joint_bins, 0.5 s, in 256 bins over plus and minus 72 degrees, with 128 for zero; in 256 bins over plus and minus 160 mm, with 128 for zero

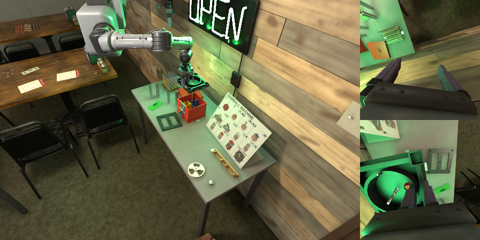R joints 100 25 -118 96 -66 7 44, 490 -137 1030, -1 -1 -100, -89 -45 1, 22. L joints -12 122 4 107 -70 27 117, 395 506 1212, 0 0 -100, 0 100 0, 94. Torso joints 546. Base. Camera 398 -1336 1854, 3 72 -70, 100 -5 0

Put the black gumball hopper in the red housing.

121 125 123 122 135 124 126 0 128 128 128 128 128 129 128 255 126 128 128 128
